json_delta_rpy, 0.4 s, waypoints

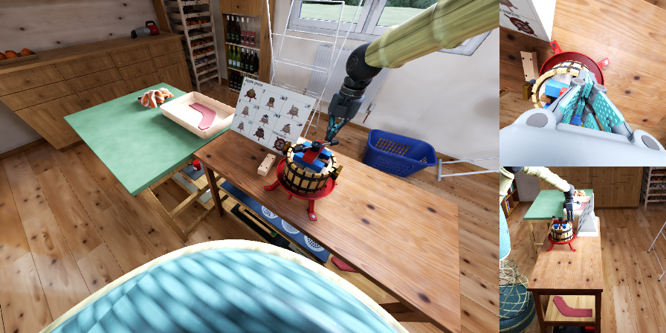R 694 7 1004, 0 2 -100, -18 -98 -2, 0. Camera 120 37 1375, 59 32 -74, 47 -88 0

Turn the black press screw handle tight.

{"arm": {"position": {"x": -37.4, "y": -34.9, "z": -0.6}, "rotation": {"roll": -0.6, "pitch": 0.1, "yaw": -0.5}}}
